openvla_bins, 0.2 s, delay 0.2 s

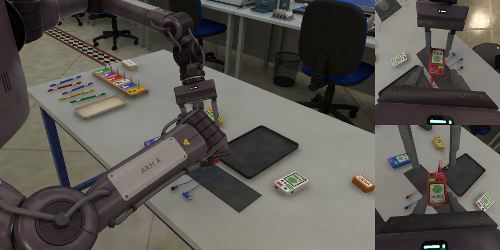R 55 80 867, 16 26 95, 97 -21 -10, 49. L 42 5 906, 20 98 -4, -97 20 10, 70. Camera 636, 0 -85 -53

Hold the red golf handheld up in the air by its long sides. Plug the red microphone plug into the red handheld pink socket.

128 128 128 128 128 128 92 128 128 128 128 128 128 163
